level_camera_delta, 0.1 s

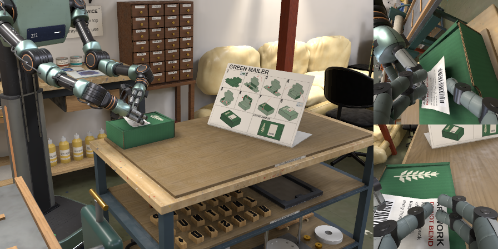R -179 527 1550, 68 57 47, 58 -1 -82, 4, tips 0 -12 145, 12 11 146, -12 7 145. L -228 516 1622, -16 48 -86, -21 84 50, 23, tips 0 21 145, 12 -19 147, -12 -19 146. Base. Camera 636, 0 33 94, 100 0 0

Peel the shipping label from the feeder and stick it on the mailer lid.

R498508500500500501509t500500500i500500500m500519506 L483499525500500501499t500498500i500500500m500500500 B500500500
